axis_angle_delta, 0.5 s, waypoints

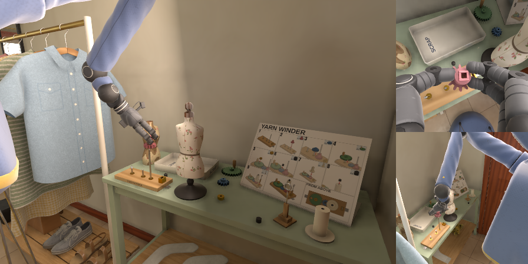R 651 75 205, 57 -17 -80, -23 -97 4, 17, tips 0 -22 158, 15 16 160, -15 20 160. Base. Camera 130 -736 469, 69 69 -24, 70 -71 -1

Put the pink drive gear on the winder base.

position: -0.4 0.2 -1.3; rotation: -0.73 0.65 -0.21 0.6; gripper: 0.2; thumb: 0.0 0.6 -0.2; index: 0.0 -0.5 -0.3; middle: 0.0 -1.0 -0.6
base: 0.0 0.0 0.0
